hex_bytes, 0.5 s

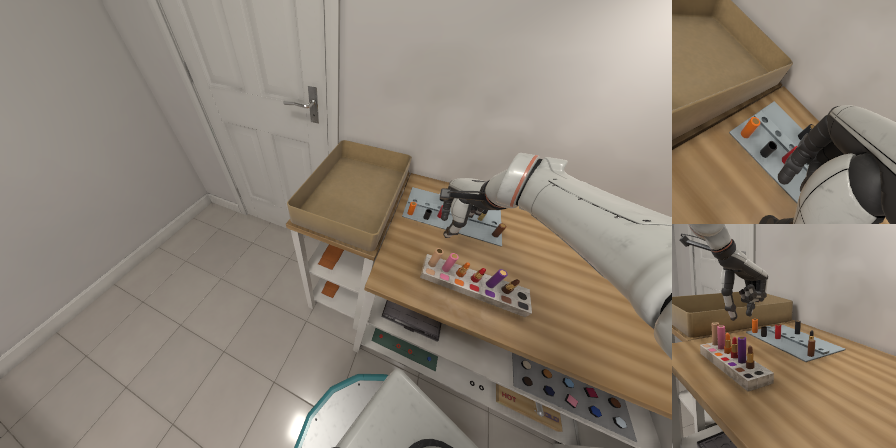R 321 492 435, 0 100 1, 18 -1 98, 25, tips 22 34 176, 22 99 178, 9 62 105, -14 57 93, -30 55 85. Base. Camera 611, 0 75 66, 100 0 0

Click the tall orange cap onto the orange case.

A75CC991183C7F9995D22800800800800800800800800800800800800800800800800800800
